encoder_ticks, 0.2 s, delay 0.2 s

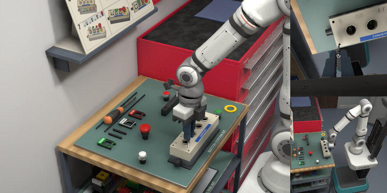R joints -4 1 141 0 38 -166, 364 23 942, 1 0 -100, -16 -99 0, 8. Torso joints 462. Base. Camera -116 1024 1799, 45 -71 -54, -85 -52 -3
2000,2057,3648,2048,2481,154,8,462,0,0,2048

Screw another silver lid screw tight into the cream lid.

2004,2084,3660,2048,2443,151,0,462,0,0,2048
